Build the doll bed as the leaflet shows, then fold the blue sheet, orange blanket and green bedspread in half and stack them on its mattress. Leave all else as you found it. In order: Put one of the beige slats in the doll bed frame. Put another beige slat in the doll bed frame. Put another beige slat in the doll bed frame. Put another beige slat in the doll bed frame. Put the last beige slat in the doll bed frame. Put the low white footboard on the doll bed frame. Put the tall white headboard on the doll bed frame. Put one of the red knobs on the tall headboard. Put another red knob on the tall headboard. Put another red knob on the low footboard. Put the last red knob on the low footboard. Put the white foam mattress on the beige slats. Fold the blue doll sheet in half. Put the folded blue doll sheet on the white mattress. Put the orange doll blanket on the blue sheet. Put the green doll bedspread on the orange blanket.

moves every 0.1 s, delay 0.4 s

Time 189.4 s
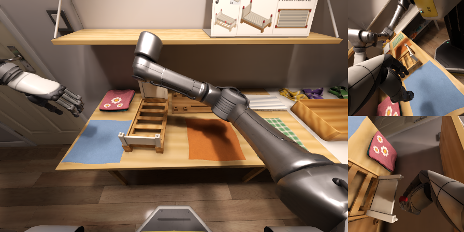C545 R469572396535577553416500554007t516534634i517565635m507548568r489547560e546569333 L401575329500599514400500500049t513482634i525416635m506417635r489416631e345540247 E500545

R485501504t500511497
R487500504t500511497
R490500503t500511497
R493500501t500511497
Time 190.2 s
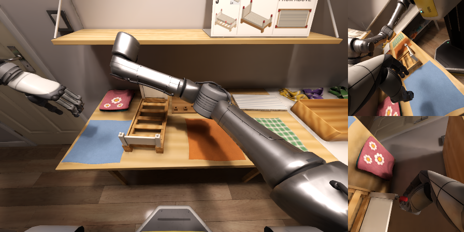C545 R451574401535577553416501554007t516534634i517565635m507548568r489547560e531564330 L401575329500599514400500500049t513482634i525416635m506417635r489416631e345540247 E500545

Rt500511497
R501499498t500511497
R501500498t500511497
R501500498t500511497
R501500498t500511497
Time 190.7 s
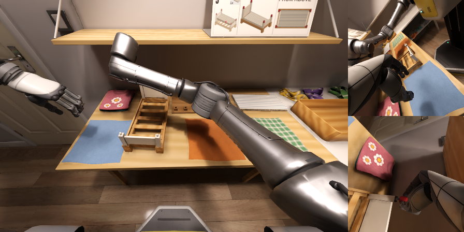C545 R451574401534577553416500554007t516534634i517565635m507548568r489547560e531564330 L401575329500599514400500500049t513482634i525416635m506417635r489416631e345540247 E500545

R501501498t500511497
R501501499t500511497
R501501499t500511497
R501501499t500511497
R501501498t500511497
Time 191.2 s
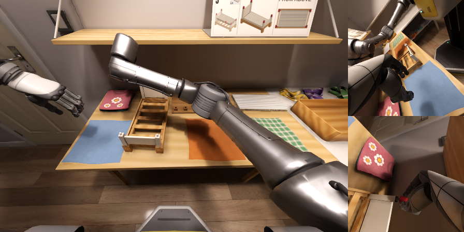C545 R451574401534577553416500554007t516534634i517565635m507548568r489547560e531565330 L401575329500599514400500500049t513482634i525416635m506417635r489416631e345540247 E500545

R501501498t500511497
Rt500511497
R501500499t500511497
Rt500511497
